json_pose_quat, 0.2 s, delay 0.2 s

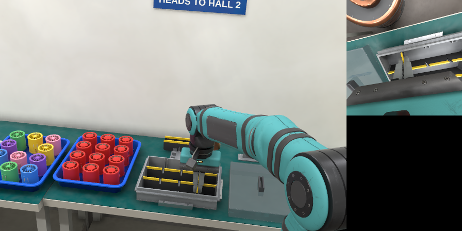R 474 45 48, 1 0 -100, 32 95 0, 2. Camera -534 341 806, 87 -18 -45, -18 -98 4
{"arm": {"position": [0.474, 0.045, 0.048], "rotation": [0.003, 0.160, 0.987, 0.002], "gripper": 0.002}}

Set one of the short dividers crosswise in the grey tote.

{"arm": {"position": [0.473, 0.045, 0.036], "rotation": [0.004, 0.161, 0.987, 0.002], "gripper": 0.000}}
